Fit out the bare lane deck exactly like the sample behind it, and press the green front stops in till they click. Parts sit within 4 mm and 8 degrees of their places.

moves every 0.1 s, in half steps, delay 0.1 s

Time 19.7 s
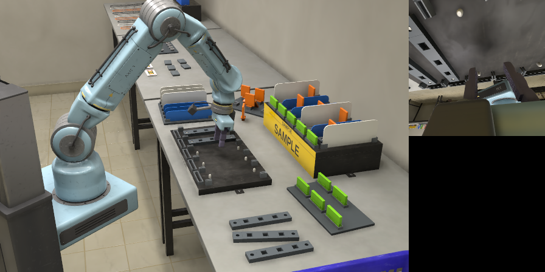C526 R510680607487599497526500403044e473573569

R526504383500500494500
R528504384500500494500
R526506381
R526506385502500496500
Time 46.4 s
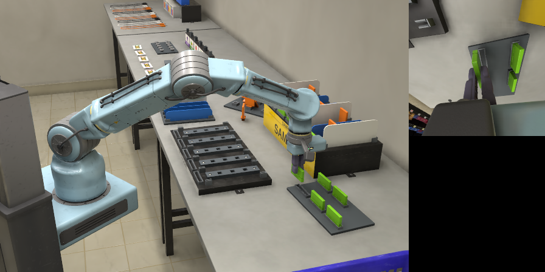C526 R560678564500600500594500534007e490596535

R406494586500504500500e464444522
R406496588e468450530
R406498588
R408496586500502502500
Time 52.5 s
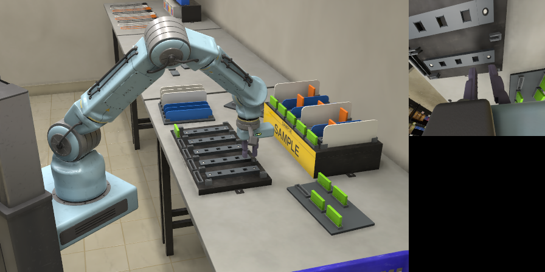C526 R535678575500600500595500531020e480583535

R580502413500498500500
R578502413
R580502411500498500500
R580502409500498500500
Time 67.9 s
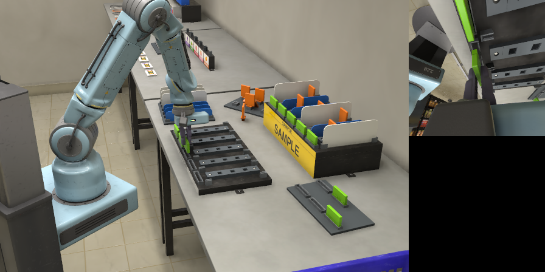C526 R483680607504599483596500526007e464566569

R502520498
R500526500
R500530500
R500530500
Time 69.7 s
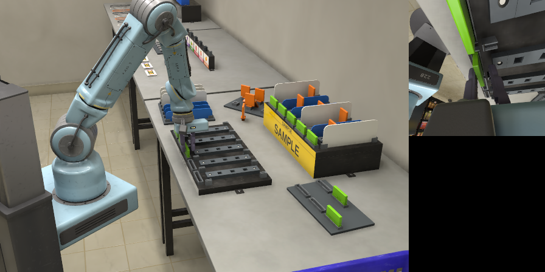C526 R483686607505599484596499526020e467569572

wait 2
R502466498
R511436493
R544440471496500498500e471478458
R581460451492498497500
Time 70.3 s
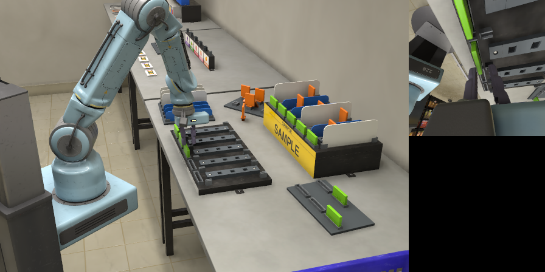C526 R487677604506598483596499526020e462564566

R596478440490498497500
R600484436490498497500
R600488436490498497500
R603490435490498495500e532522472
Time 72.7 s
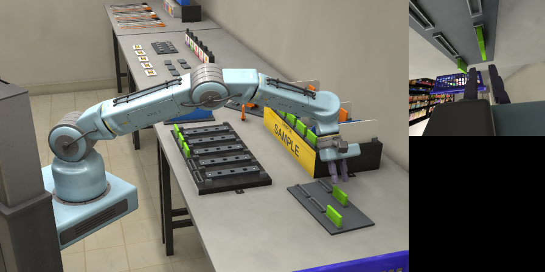C526 R590678541517587454594500534020e503613552

R516534507
R512540507498498500500
R506534502
R502532502
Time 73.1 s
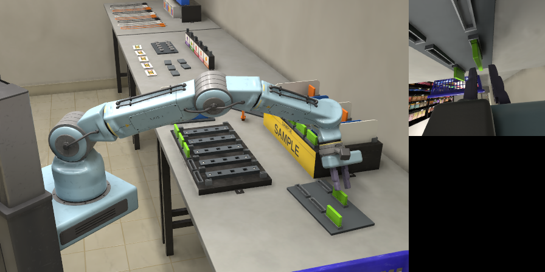C526 R592684542517587453594500534020e505618554

R504528502
R502516502
hold
hold
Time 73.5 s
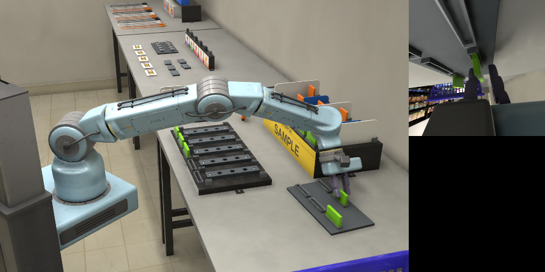C526 R592689542518587453594500534020e506622554

R500500500500500500480
hold
hold
hold
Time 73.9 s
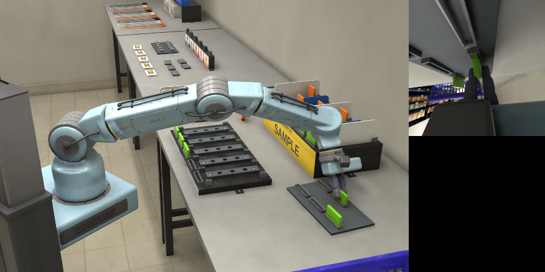C526 R592689542518587453594500534007e506622554

hold
hold
hold
hold
R498464500
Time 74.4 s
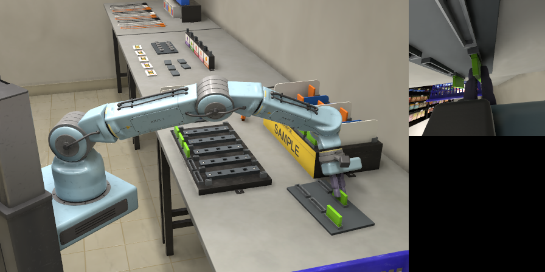C526 R592689542518587453594500534007e506622554

R490432503
R465442516502502500500
R438472526e465420488
R424488533500502500500e461420489
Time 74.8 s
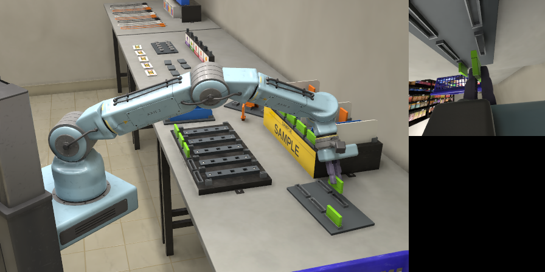C526 R587679544517587453594500534007e503612554

R411492538e456420497
R401496544500504500500e452422505
R393496545e451426509
R391496549e451432513
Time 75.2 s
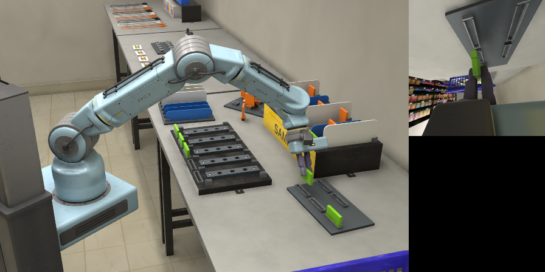C526 R564677554517586453595499532007e490591554

R386498551500502502500e451438517
R386498551500504502500e453446521
R387498549e453450521
R388496551500504500500
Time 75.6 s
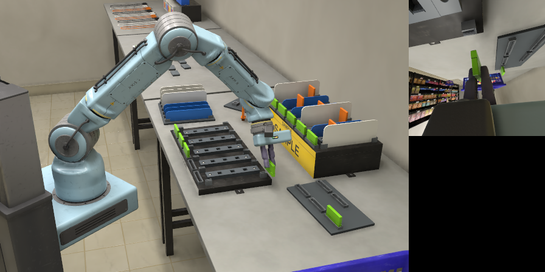C526 R539677565516586452595499531007e479578558

R388498551
R388498551
R386496551502504502500
R384496552e458470523
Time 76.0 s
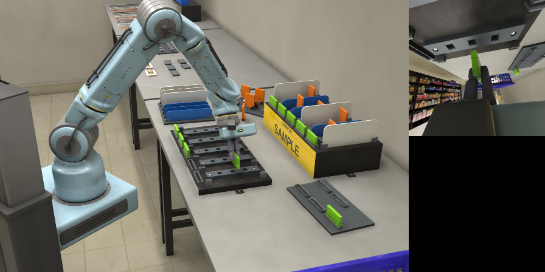C526 R515676576515587452596499529007e469569564

R388498551e462476524
R393500549500504500500e466480530
R413514540e486494529
R442528528
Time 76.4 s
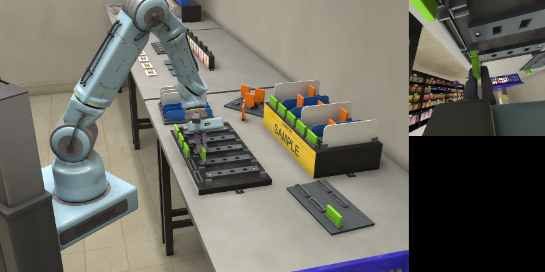C526 R492677586515587452596498527007e462565570

R475524514
R490510505500500502500
hold
hold
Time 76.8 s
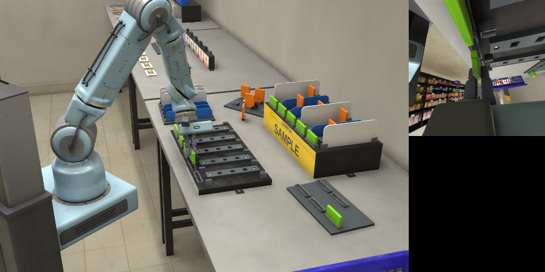C526 R489680587513587452596500526007e464567572

R502500502
hold
R502504502
R500512502
R500520502
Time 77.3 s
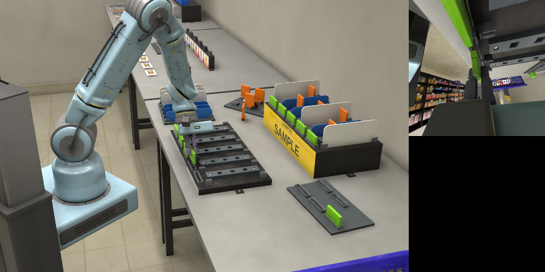C526 R489680587514587452596500526007e465567573

R500524502
R500526500
R500528500
R502524500
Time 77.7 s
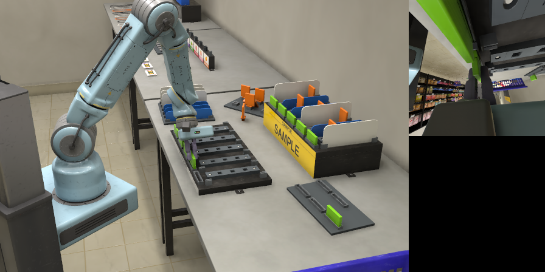C526 R489686588513587452596500526007e470571575

hold
R502516500
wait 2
R502506500
R502498500
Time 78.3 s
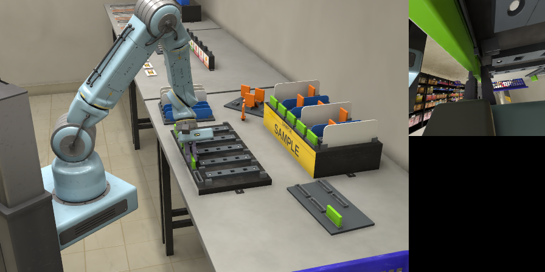C526 R489686588514586452597499526007e470571575

R502496500
hold
hold
R500498500502500500513
R498500500
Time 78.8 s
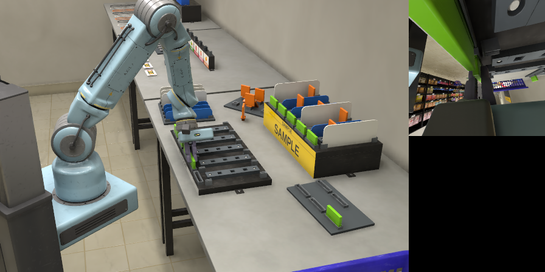C526 R489686588513587452597500526007e469571575

hold
hold
hold
hold
R502464498
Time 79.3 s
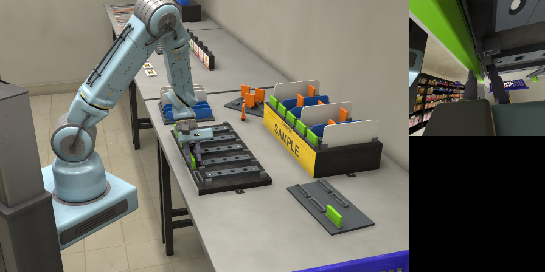C526 R488686588513587452597499526020e469571575

R511434491
R542442467502498500500
R580472441504498500500e493492447
R595494426504498502500e518508443
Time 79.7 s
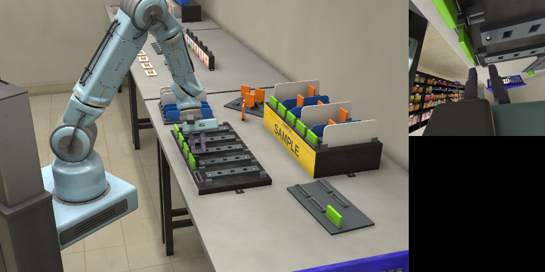C526 R498676581513588454596500527020e462565566

R595500424504496502500e525514450
R597502424504496500500e527518452
R597504422506498500500e529522450
R595504424506498500500e533526452
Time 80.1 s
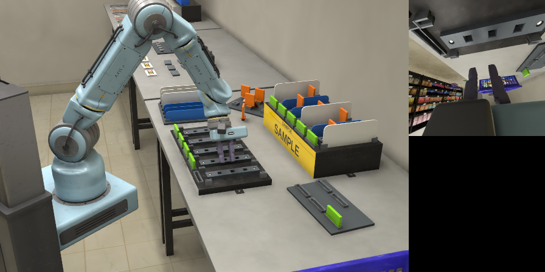C526 R519676564513590458596500529020e468569555

R597504424504498500500e535530452
R595504426504496500500
R597504424506496500500
R597502424506498500500
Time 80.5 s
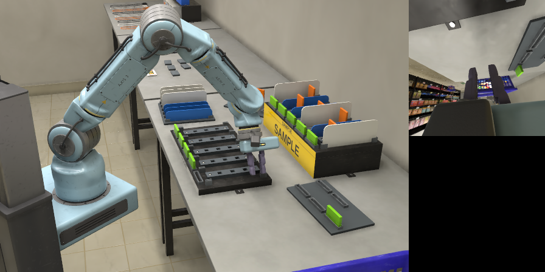C526 R537677550513591460595500530020e474574547

R599502424504498502500
R599504424504498502500e545562453
R597504424506496500500
R595504426
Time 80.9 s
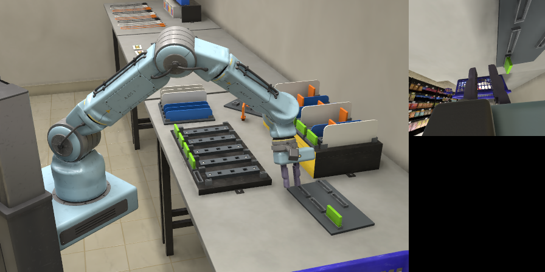C526 R558677533512593464595500532020e483586538

R593502432504498500500
R582504439504498500500
R563504450504498500500
R538502472
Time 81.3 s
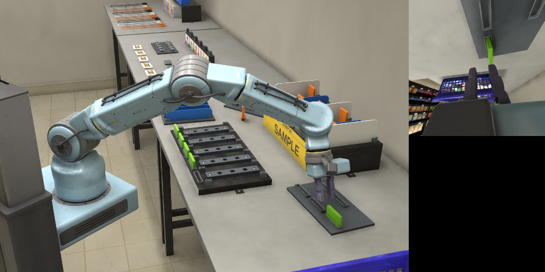C526 R578678517512594468594500534020e495605531

R514500493
R502498500
hold
hold
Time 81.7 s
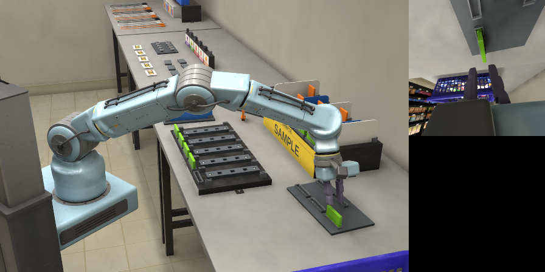C526 R580678516512594468594500534020e496607531

hold
R508516507
R513532513
R511540511
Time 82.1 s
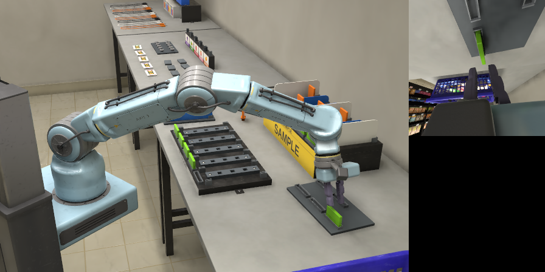C526 R582681517512594468594500534020e497610532

R506534504
R504530500
R504530502
R502516500
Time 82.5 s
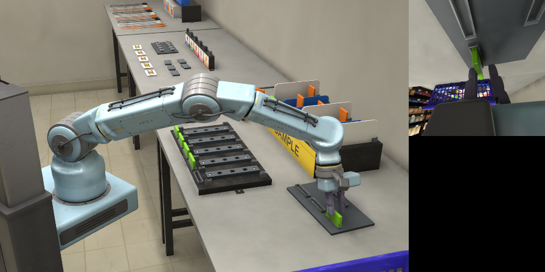C526 R583688518512594468594500534020e499614533

hold
hold
R500500500500500500480
hold
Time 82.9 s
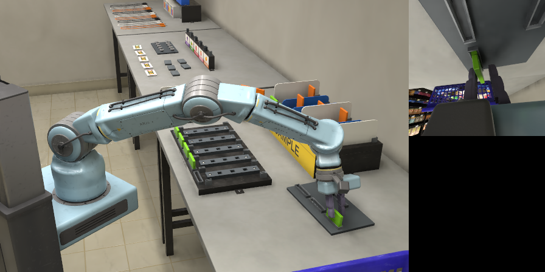C526 R583689518512594468594500534019e500614533

hold
hold
hold
hold
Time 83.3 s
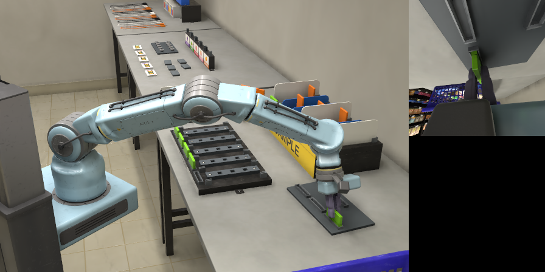C526 R583689518512594468594500534007e500614533

hold
hold
R496464502e490480495
R487432507e480458497
R461440521
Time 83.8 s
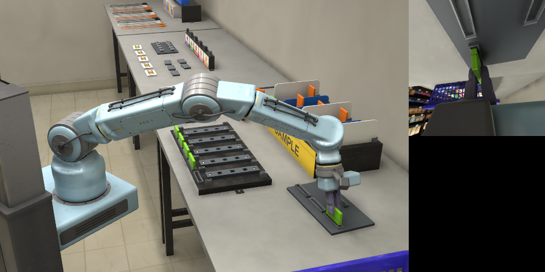C526 R582681518512594468594499534007e497610532

R435474538500502500500
R419486547
R406492554500502502500
R396496559500504502500
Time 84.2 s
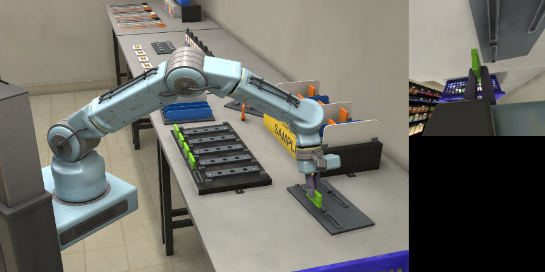C526 R565677528512594468594499533007e487592534

R392496563e447428517
R389496565502504500500e447434519
R392498563e448442527
R391498565500504502500e450448533
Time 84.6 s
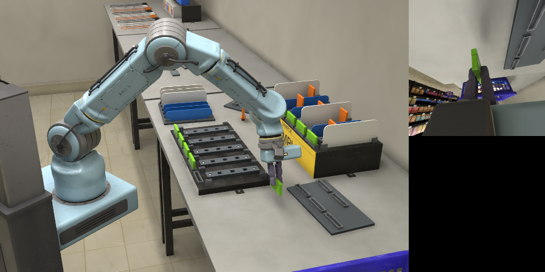C526 R544677540511594468595499531007e478580537

R391496565500504502500e452452535
R391496565e451454537
R391496565502504500500e451458539
R391498565e453462539
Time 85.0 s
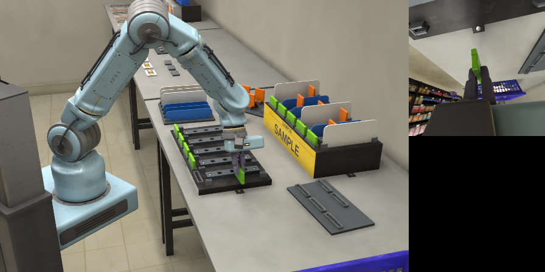C526 R517676556510594468596499528007e464567547

R391498565500504500500e453468539
R400502560
R427518545500502502500
R454528531
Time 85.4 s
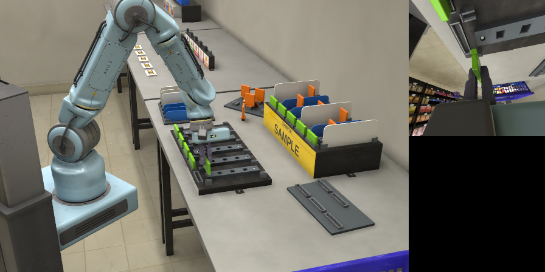C526 R496677567510594467596499527007e457562555

R479520515
R494506504
hold
hold
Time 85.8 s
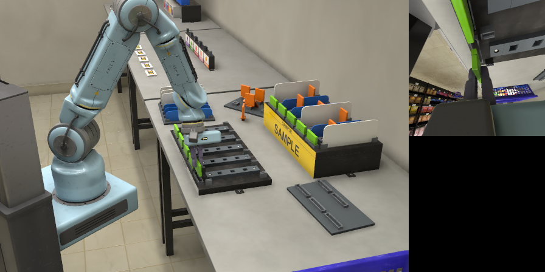C526 R494680569509594467596500526007e458563556

hold
R502508500
R502516500
R502522498
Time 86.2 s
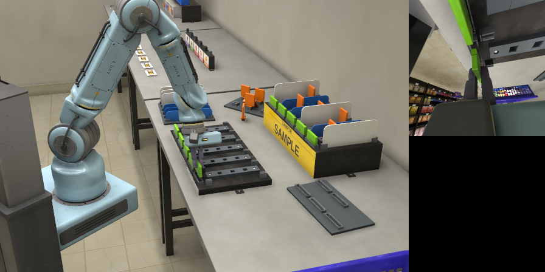C526 R494682569509594467596500526007e460564556

R500526498
R500530500
R500528500
R500518500
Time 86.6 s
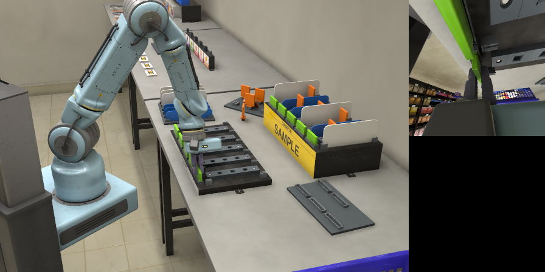C526 R494686569509594467597499526007e464566557

hold
hold
R502506498
R502498498
R502496500
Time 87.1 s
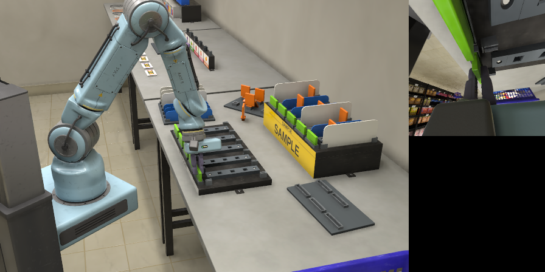C526 R494686569509594467597500526007e464566557

hold
hold
R500498500500500500513
R500500500
hold
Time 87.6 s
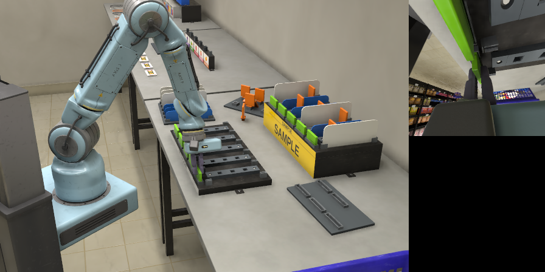C526 R494686569509594467596500526007e464566557

R500500500
hold
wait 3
R500464504
R505434516502502500500
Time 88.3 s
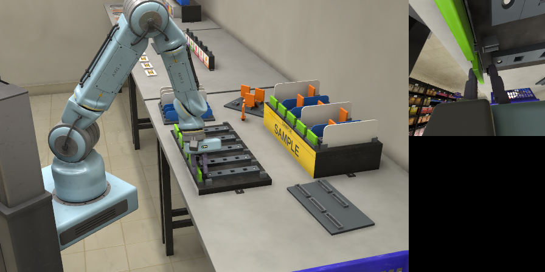C526 R494686569509594467596500526020e461564557

R518442557510506499500e470482498
R531472600518510501500
R538490621522514501500
R538496625522514501500
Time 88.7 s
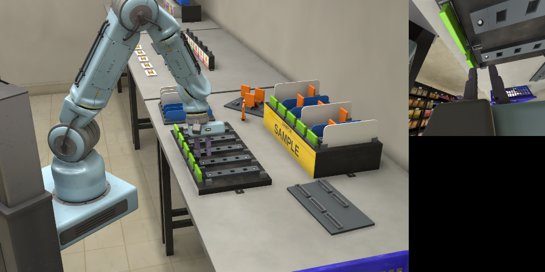C526 R498675584507597476598498521020e461564559

R538498621520512501500
R538498625522514501500
R538498623522514499500e550538529
R540498623522512499500
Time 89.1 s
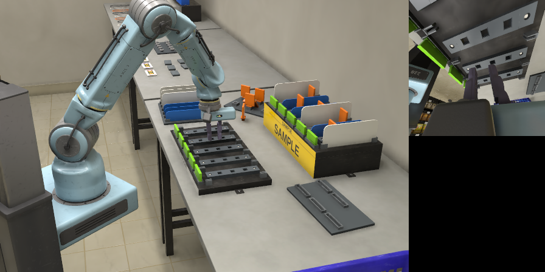C526 R506675611505599491599496510020e472571566

R540498623522512499500
R538496623522514501500
R538496621522514501500
R540496623522512499500
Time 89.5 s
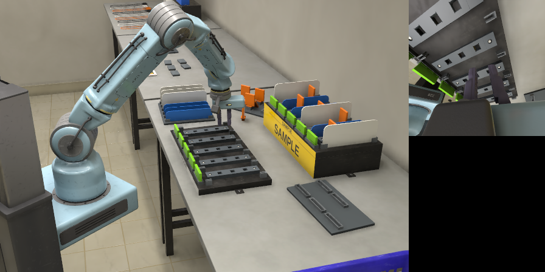C526 R515674638503600506600497499020e481581576

R540496623522512499500e532552554
R540496621522514499500e530556556
R540498623522514499500e526560562
R538496621522512499500e522560568
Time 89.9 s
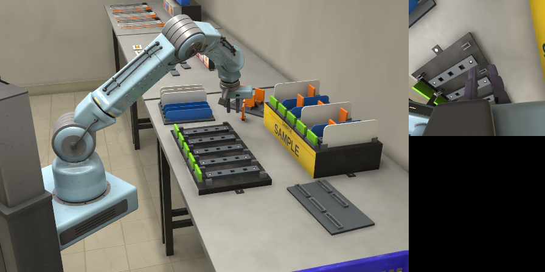C526 R523673665504597522599498489020e487593589

R535496603518510499500e514554561
R529498580514510499500e509546549
R515500545508506499500
hold
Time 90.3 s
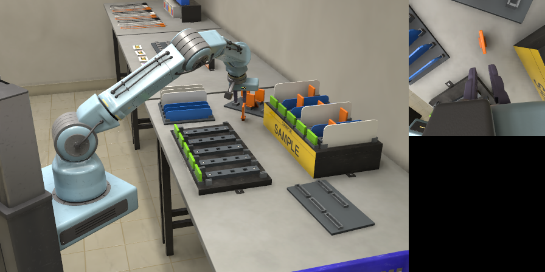C526 R529672684506594532598500482020e489602598

hold
hold
R509510513500498500500
R516518527502494498500
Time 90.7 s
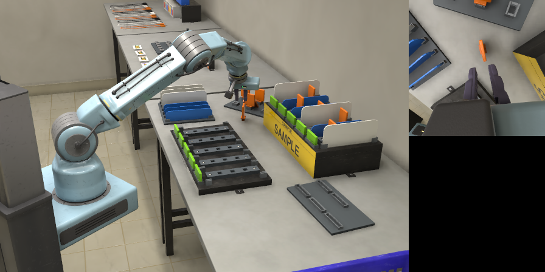C526 R530672686506594534598500482020e490604600

R520524533500494500500
R516522529500496500500
R509526517
R504532504
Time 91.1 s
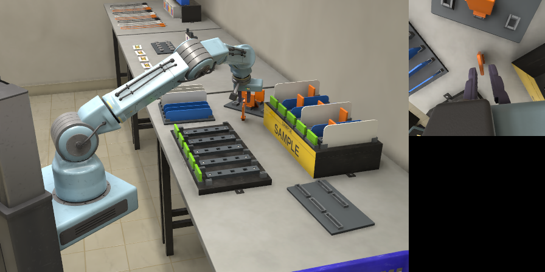C526 R533677693505594534599500485020e491612606

R504532500
R504530500500498500500
R502518500
hold
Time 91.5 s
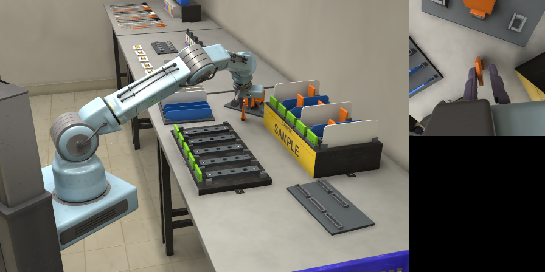C526 R534684693505594534599500486020e492615607

hold
R502500500500500500480
hold
R500500500
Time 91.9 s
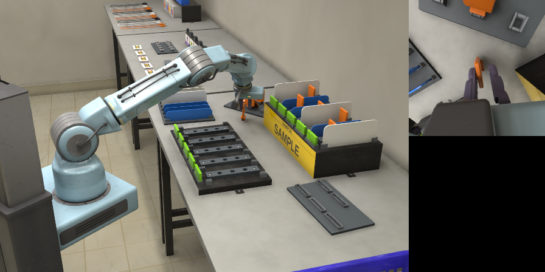C526 R535684693505594534599500486017e492615607

hold
hold
hold
hold
